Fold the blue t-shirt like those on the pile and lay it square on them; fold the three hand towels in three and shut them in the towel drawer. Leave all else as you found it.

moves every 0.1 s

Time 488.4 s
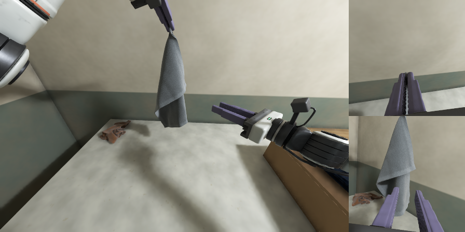C532 R543552345442504582582500558034e635553237 L499490382529550581595478480005e434504291 E506532

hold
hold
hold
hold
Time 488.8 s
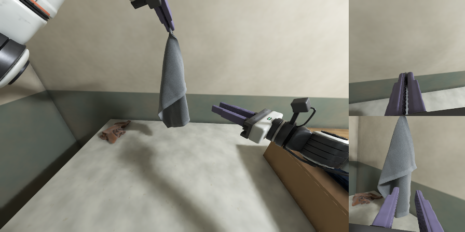C532 R543552345442504582582500558034e635553237 L499490382529550581595478480005e434504291 E506532

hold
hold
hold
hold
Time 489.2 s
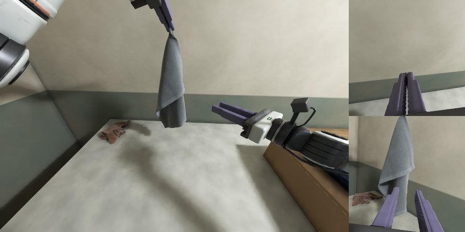C532 R543552345442504582582500558034e635553237 L499490382529550581595478480005e434504291 E506532

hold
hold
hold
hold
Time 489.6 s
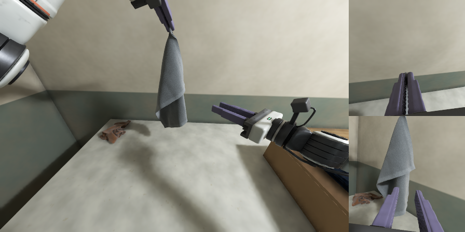C532 R543552345442504582582500558034e635553237 L499490382529550581595478480005e434504291 E506532

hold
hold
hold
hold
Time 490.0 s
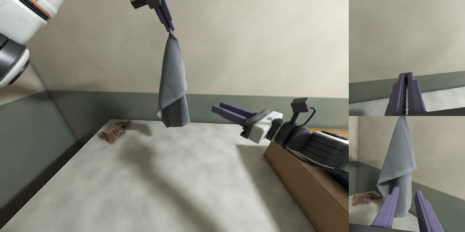C532 R543552345442504582582500558034e635553237 L499490382529550581595478480005e434504291 E506532

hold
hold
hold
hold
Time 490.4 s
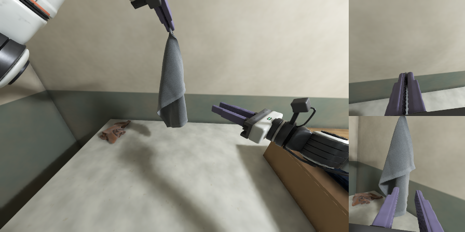C532 R543552345442504582582500558034e635553237 L499490382529550581595478480005e434504291 E506532

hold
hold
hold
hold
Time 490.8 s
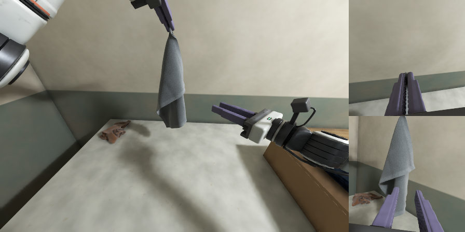C532 R543552345442504582582500558034e635553237 L499490382529550581595478480005e434504291 E506532

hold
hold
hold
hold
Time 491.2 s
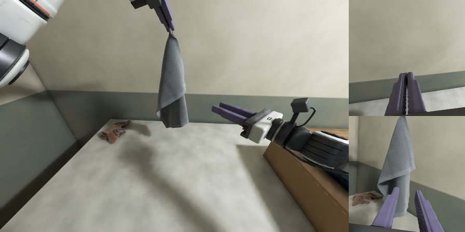C532 R543552345442504582582500558034e635553237 L499490382529550581595478480005e434504291 E506532

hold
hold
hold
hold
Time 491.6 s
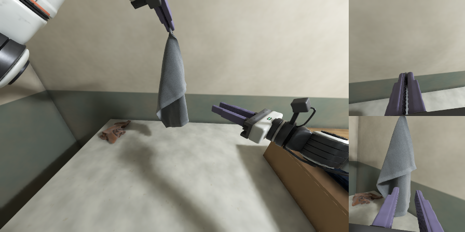C532 R543552345442504582582500558034e635553237 L499490382529550581595478480005e434504291 E506532

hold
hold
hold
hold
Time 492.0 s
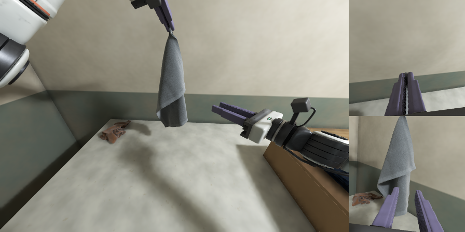C532 R543552345442504582582500558034e635553237 L499490382529550581595478480005e434504291 E506532

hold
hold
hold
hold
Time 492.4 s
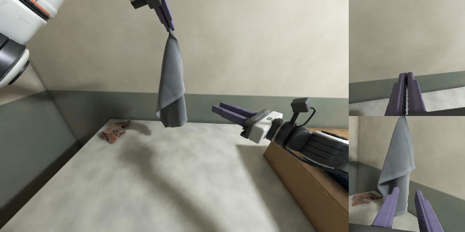C532 R543552345442504582582500558034e635553237 L499490382529550581595478480005e434504291 E506532

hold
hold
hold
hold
